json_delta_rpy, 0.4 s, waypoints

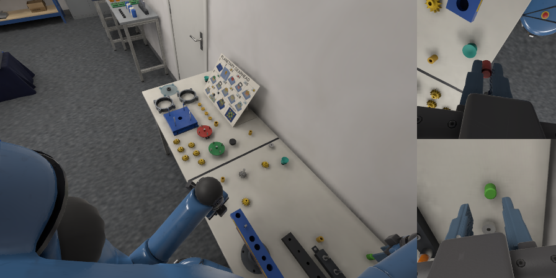R 404 -561 87, -1 1 -100, 73 -69 -1, 41. L 328 70 202, 14 -8 -99, -89 43 -16, 13. Base. Camera 102 23 908, 59 20 -78, 32 -95 0

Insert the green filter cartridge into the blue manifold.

{"right": {"position": {"x": 2.1, "y": -5.4, "z": -46.9}, "rotation": {"roll": -0.7, "pitch": -0.3, "yaw": 0.0}}, "left": {"position": {"x": -0.6, "y": 0.7, "z": 0.3}, "grip": 0.06}, "base": {"forward": -0.1, "left": 0.1, "turn_left": 0.0}}
